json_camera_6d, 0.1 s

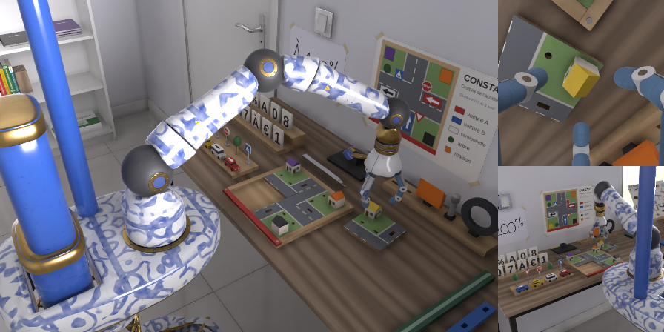R 342 80 1198, 0 82 57, 77 -37 53, 69, tips 0 -43 147, 37 21 147, -37 21 147. Base. Camera 827, 0 -82 -57
{"arm": {"position": [0.342, 0.080, 1.198], "rotation": [-0.642, -0.440, 0.628, 0.767, -0.368, 0.526], "gripper": 0.069, "thumb": [0.000, -0.043, 0.147], "index": [0.037, 0.021, 0.147], "middle": [-0.037, 0.021, 0.147]}, "base": [0.000, 0.000, 0.000]}

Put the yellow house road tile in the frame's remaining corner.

{"arm": {"position": [0.342, 0.088, 1.204], "rotation": [-0.643, -0.439, 0.628, 0.766, -0.370, 0.525], "gripper": 0.062, "thumb": [0.000, -0.037, 0.147], "index": [0.032, 0.018, 0.147], "middle": [-0.033, 0.018, 0.147]}, "base": [0.000, 0.000, 0.000]}
